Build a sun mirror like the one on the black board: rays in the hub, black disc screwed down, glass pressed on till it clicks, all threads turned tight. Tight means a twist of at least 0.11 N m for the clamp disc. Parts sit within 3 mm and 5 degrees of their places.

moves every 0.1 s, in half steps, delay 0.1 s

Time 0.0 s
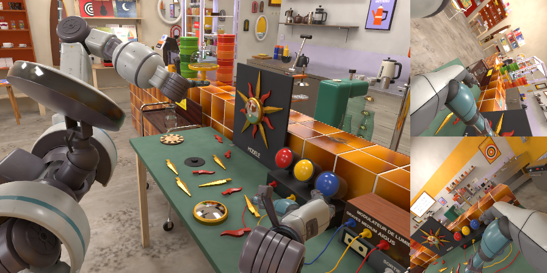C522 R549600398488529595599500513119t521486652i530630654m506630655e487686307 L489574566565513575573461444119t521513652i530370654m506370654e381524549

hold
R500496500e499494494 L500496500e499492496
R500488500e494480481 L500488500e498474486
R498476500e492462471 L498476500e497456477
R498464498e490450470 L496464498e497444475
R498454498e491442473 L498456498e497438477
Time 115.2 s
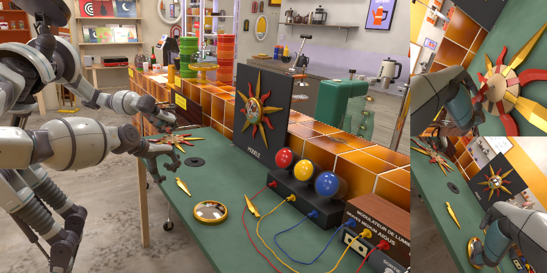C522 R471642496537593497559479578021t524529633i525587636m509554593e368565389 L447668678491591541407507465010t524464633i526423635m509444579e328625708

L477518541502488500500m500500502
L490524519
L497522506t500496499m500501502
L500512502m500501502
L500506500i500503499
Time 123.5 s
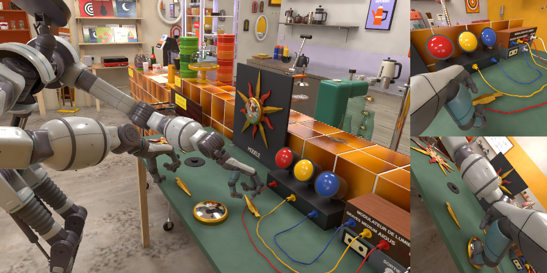C522 R471642496537593497559479578021t525529633i525587636m509554593e369565389 L545667500513590458402506482019t525469633i525415635m509446593e428618601

L523540495e511476475
L517540496e509482479
L506528499e503490488
L502518500e502492498
L500510500e504492500
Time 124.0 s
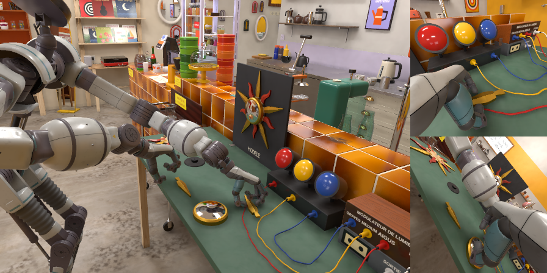C522 R471642496537593497559479578021t524529633i525587636m509554593e369565389 L549676499514590458402507482019t525469633i525415635m509446593e431613596

Le502496500
Lt499500500
L500504500
hold
Lt499499501i500502500
L500504500t499496501i501505500
Le504492502
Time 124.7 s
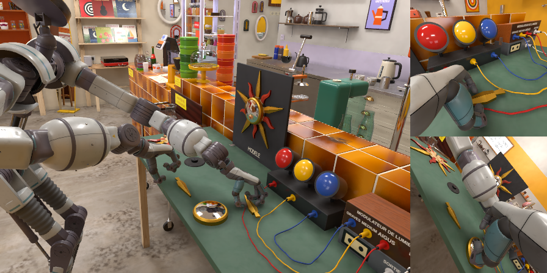C522 R471642496537593497559479578021t524529633i525587636m509554593e369565389 L549676499514590458402506482018t525469633i525415635m509446593e431612596

L500506500t499496500i500505500
Li500505500
Lt499498500i500505500
Lt499501500i500501499
Lt500498499i501503498m500500497
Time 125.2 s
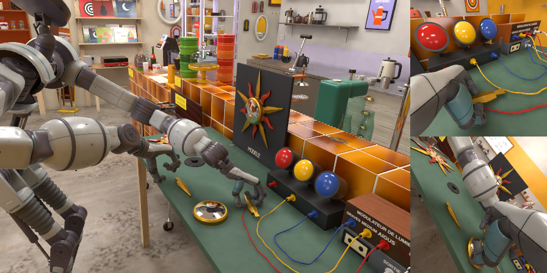C522 R470642496537593497559479578021t524529633i525587636m509554593e369565389 L549676499514590458402506482011t525465633i526422636m509446593e432611596

Lt500496498i501505497m500501496
Lt500495498
L502502500t500494499i501507498m500500496
L502490500m500500496
L500472502m500500496
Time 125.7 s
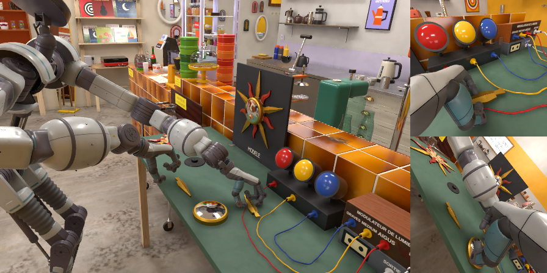C522 R470641496537593497559479578021t524529633i525587636m509554593e369565389 L549676499514590458402506482010t525465633i526422635m509446588e432611596

L492450513m500500496
L482438530500496500500t500496499i501504499m500500496e510490566
L463452556500492500500t500497499m500500496e500506595
L446476580500488500500t500496498m500499497e486522615
L436494595500488500500t500495498i500505498m500499498e475532620
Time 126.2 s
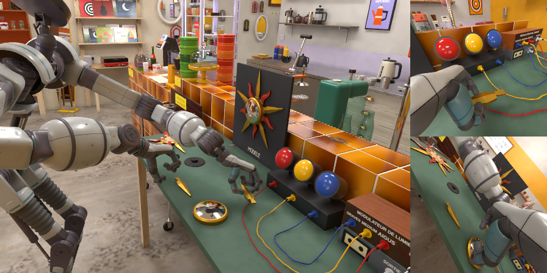C522 R471642496537593498559479578021t524529633i525587636m509554593e368565389 L544665508516590459403507477010t525465634i527422636m509446582e433610610

L436492595500488502500i500506497m500499498e470526615
L436494595500488502500t500494498i501507497m500499498e467522607
L434496595500486502500t500493497e463520602
L434494595502486502500e460516598
L434496595502488502500t501493497e458514594
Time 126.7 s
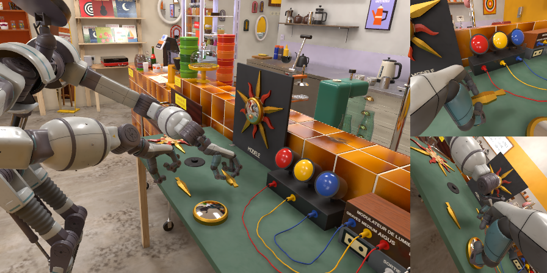C522 R471642496537593498559479578021t524529633i525587636m509554593e368565389 L527663533522589460406507465011t524465633i526423635m509444579e425617639

L436494595500488502500e454510591
L436496595500486502500e451510587
L436494595502486502500e449506584
L434498595502488502500e447504582
L436498595502488502500e443500582
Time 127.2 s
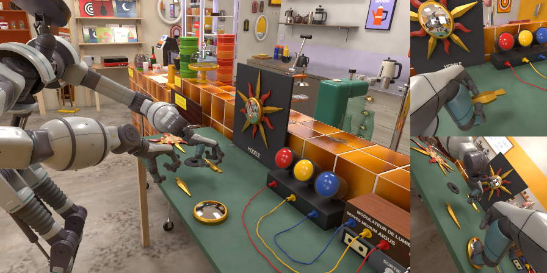C522 R471642496537593498559479578021t524529633i525587636m509554593e368565389 L510662557526589463411507455011t525465633i526423635m509444579e413620663

L436500595500486502500e442498577
L434500595500486500500e438494577
L434502595502486500500e436492575
L436500595502486502500e433488572
L436502595500486502500e431486570
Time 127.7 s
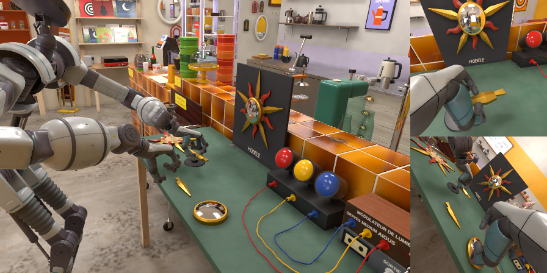C522 R471641496537593498559479578021t524529633i525587636m509554593e368565389 L494661582531589467418507444011t525465633i526423635m509444579e397619683

L436504595500486502500e427482570
L434506595502488502500e425478567
L436502593502488500500e423472565
L436506595502486500500e422470563
L436506593500486500500e422466559
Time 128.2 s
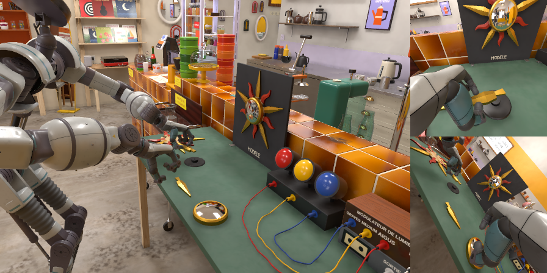C522 R471642496537593498559479578021t524529633i525587636m509554593e368565389 L477662607534589471425507434011t525465633i526423635m509444579e377614701

L436506593500486502500e420460557
L436506593500486500500e419454552
L436506593502486500500e419450548
L436510593502486502500t501495498i501505498e420446544
L438508593500488502500t500497499i500503499e418438542
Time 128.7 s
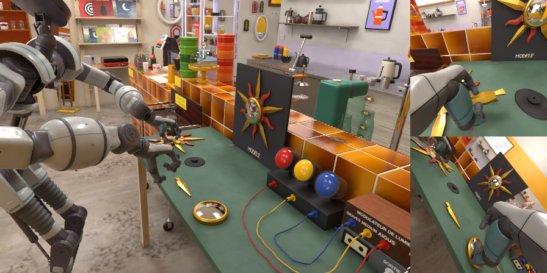C522 R471642496537593497559479578021t524529633i525587636m509554593e368565389 L460664632537589475434507425011t525465633i526423635m509444579e355603716

L438510593500488500500m500500502e421434539
L436510591502486500500e425432535
L436508591502486500500
L436508593500486500500
L436510593500486502500
